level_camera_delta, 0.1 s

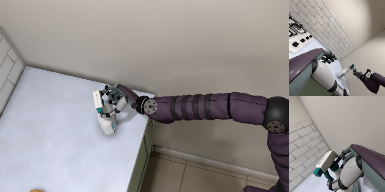R -220 1102 502, -88 43 -18, -22 -6 97, 35, tips 15 4 140, 15 73 140, 7 35 77, -9 33 68, -22 32 61. L -32 1069 48, 3 3 100, 100 0 -3, 114, tips 15 24 137, 21 -109 141, 4 -109 141, -13 -110 136, -28 -111 118. Camera 1314, -5 90 44, 100 6 0

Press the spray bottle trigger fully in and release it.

R499500504502500501476t501522498i502480494m500500496r500500496l500501497 L500500500500500500500
